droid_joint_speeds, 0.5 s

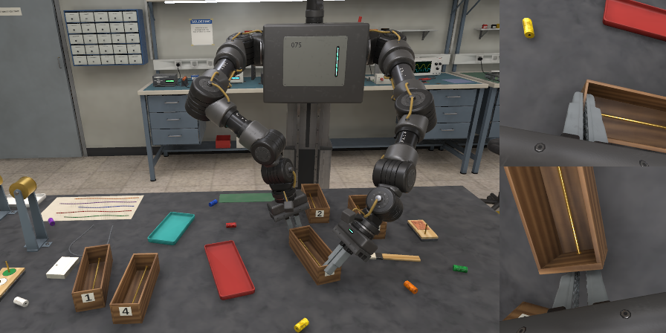R joints 76 15 -114 84 -45 -6 -44, 510 -59 24, 3 28 -96, 36 -90 -25, 11. L joints 70 5 -112 38 -20 24 -109, 699 15 46, 25 -62 -74, -93 -37 0, 3. Torso joints 831. Base. Camera 1492 -102 635, -92 -9 -37, -9 100 -2

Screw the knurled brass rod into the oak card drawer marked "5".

[-0.12, 0.17, 0.09, -0.10, 0.22, 0.35, -0.19, 1.00, 0.00, 0.00, 0.00, 0.00, 0.00, -0.01, 0.00, 1.00, 0.001, 0.000, 0.000, 0.000]
